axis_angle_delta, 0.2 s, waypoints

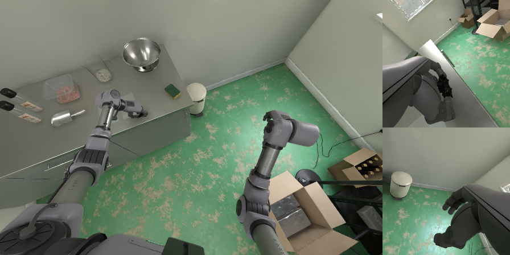R 540 -270 347, 0 0 -100, 100 0 0, 52, tips 15 13 124, 24 80 125, 5 80 126, -11 40 66, -27 38 59. L 510 415 165, -5 -2 -100, -52 85 1, 14, tips 15 -26 108, 23 -65 109, 5 -45 65, -12 -42 57, -28 -39 52. Base. Camera 214 13 962, 35 9 -93, 24 -97 0

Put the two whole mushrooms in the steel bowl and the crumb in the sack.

right position: 0.0 0.1 0.0; rotation: -0.18 0.04 0.98 0.8; gripper: 5.2; thumb: 0.0 -0.1 0.0; index: 0.0 -0.1 0.0; ring: 0.0 0.0 0.0; little: 0.0 0.0 -0.1
left position: 0.8 0.8 1.0; rotation: 0.28 0.96 -0.03 0.1; gripper: 1.0; thumb: 0.0 -0.3 -0.1; index: 0.0 0.1 0.0; middle: 0.0 0.1 0.1; ring: 0.0 0.0 0.2; little: 0.0 0.0 0.0
base: 0.0 0.0 0.0
